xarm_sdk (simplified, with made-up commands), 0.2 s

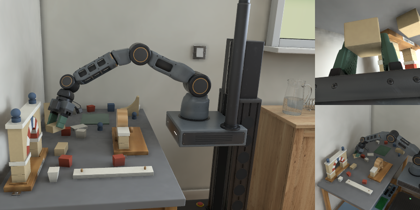R 707 85 82, 30 40 -87, -81 59 0, 40. Base. Camera 504 1375 510, -18 -95 -25, -98 17 5
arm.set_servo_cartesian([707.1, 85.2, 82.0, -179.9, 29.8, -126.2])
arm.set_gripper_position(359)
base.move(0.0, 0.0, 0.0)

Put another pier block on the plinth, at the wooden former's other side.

arm.set_servo_cartesian([672.6, 71.1, 125.9, -179.9, 29.8, -123.2])
arm.set_gripper_position(269)
